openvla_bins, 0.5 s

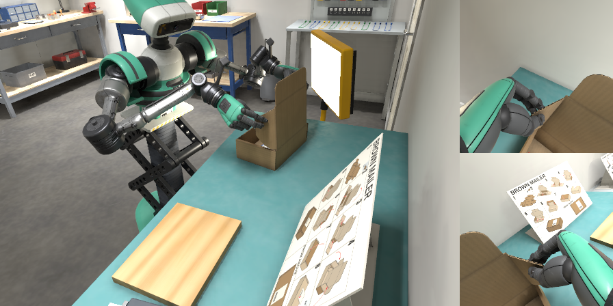R 95 -97 974, 85 39 36, 14 50 -85, 0, tips 15 40 124, 24 52 126, 6 54 125, -10 43 56, -22 42 50. L 252 -218 1161, 17 90 -40, -98 14 -12, 0, tips 16 -40 124, 24 -53 125, 7 -52 125, -10 -43 56, -22 -42 51. Base. Camera 616, -5 -85 -53

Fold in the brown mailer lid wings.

115 131 174 130 163 148 0 128 127 128 128 128 128 128 128 128 128 128 128 128 128 128 90 150 146 125 93 107 0 128 128 128 128 128 128 128 127 129 128 128 128 128 128 128 128 128 128
